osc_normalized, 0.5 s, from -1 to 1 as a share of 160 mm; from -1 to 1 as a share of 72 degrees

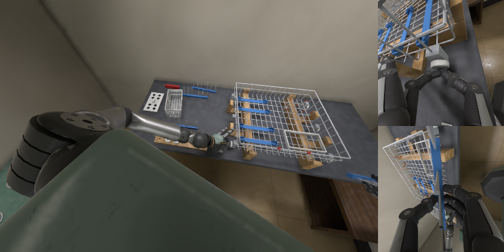R 486 -442 292, 46 46 -76, -78 -21 -60, 9, tips 0 -15 145, 23 12 146, 0 12 147, -23 12 147. L 487 12 46, 57 -55 -61, -82 -31 -49, 0, tips 0 9 140, 23 -93 138, 0 -6 142, -23 -93 138. Base. Camera 106 43 733, 45 28 -85, 54 -84 0

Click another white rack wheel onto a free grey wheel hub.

[0.009, -0.022, -0.013, 0.001, 0.001, 0.000, 1.00, 0.000, 0.000, 0.000, 0.000, 0.000, 0.000, 0.000, 0.000, 0.000, 0.000, 0.000, 0.000, -0.158, 0.344, 0.058, 0.054, -0.035, -0.035, 0.48, 0.000, 0.115, 0.018, 0.000, -0.072, -0.060, 0.000, -0.134, 0.024, 0.000, -0.072, -0.060, 0.006, -0.009, -0.003]
